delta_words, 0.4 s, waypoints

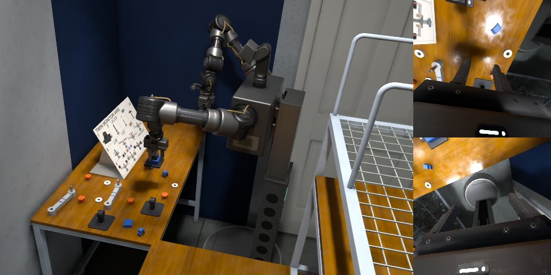R 57 930 1839, 0 100 0, 33 0 95, 110. L -172 1065 1583, 0 100 0, 98 0 -19, 48. Base. Camera 2013, 4 50 86, 100 -7 0

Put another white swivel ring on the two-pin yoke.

R away 2 tipaway 0 L right 99 down 95 near 15 cw 1 B500500500
